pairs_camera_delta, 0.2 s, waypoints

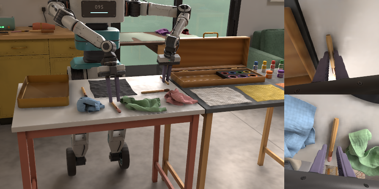R -134 25 1591, 11 99 0, 93 -10 35, 27. L 142 -89 1993, -10 81 57, -96 7 -26, 14. Base. Camera 618, 3 -94 -35

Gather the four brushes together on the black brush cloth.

R: position x=+0 y=+4 z=+1 rotation rx=+0.2 ry=+0.4 rz=-0.1 grip=+7 | L: position x=-1 y=+2 z=+0 rotation rx=-0.7 ry=+0.0 rz=-0.1 grip=-4 | base forward=+0 left=+0 turn_left=+0.0
